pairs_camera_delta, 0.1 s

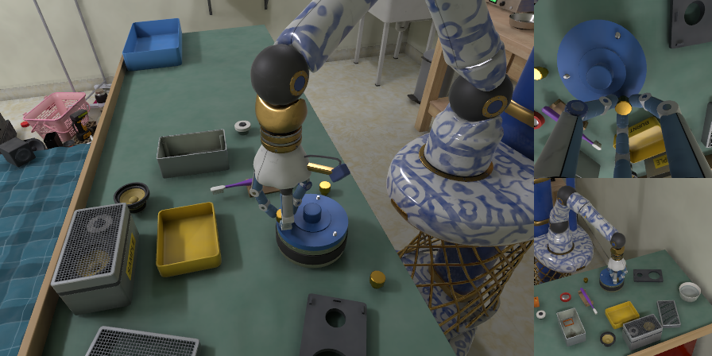R 28 62 607, 5 77 64, -79 42 -44, 19, tips 0 -17 146, 15 10 146, -16 8 146. Base. Camera 1413, -4 -76 -65

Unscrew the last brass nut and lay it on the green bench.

position x=+0 y=-1 z=-3 rotation rx=-1.8 ry=-22.3 rz=-18.5 grip=-15 thumb thumb_x=+0 thumb_y=+12 thumb_z=-6 index index_x=-14 index_y=-11 index_z=-9 middle middle_x=+17 middle_y=-7 middle_z=-9 | base forward=+0 left=+0 turn_left=+0.0
